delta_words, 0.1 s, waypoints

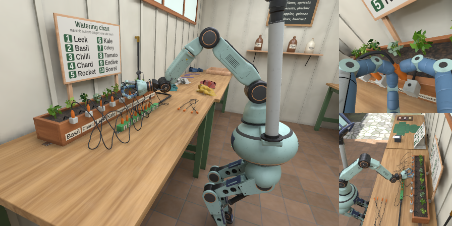R -262 257 1023, -97 13 -20, 0 85 53, 7, tips 0 -10 131, 12 8 134, -9 0 131. Base. Camera 418, 2 35 94, 100 -6 0

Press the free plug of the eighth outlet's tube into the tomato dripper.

R down 2 away 1 close 7t500504498i489493493m509500495 B500500500
